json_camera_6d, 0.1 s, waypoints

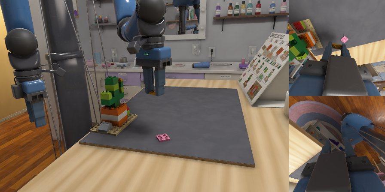R -316 70 662, 4 95 30, -66 -19 72, 43. L 30 -18 655, 6 95 30, 70 17 -70, 31. Base. Camera 321, -5 -95 -29
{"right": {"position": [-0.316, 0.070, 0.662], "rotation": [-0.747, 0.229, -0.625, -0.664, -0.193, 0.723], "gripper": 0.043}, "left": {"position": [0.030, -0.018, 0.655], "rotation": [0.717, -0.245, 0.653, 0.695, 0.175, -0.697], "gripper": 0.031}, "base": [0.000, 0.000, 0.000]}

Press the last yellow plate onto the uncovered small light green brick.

{"right": {"position": [-0.316, 0.070, 0.662], "rotation": [-0.747, 0.229, -0.624, -0.664, -0.193, 0.723], "gripper": 0.043}, "left": {"position": [-0.023, -0.022, 0.647], "rotation": [0.620, -0.263, 0.739, 0.783, 0.148, -0.604], "gripper": 0.000}, "base": [0.000, 0.000, 0.000]}
